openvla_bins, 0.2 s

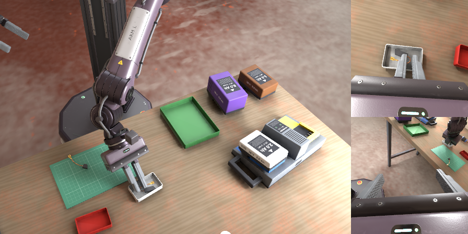R -490 -232 989, 83 50 25, -5 52 -85, 110. L -96 181 859, 37 91 20, -80 42 -44, 11. Camera 783, 5 -67 -74

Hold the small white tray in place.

128 128 128 128 128 128 255 127 129 129 128 128 128 18
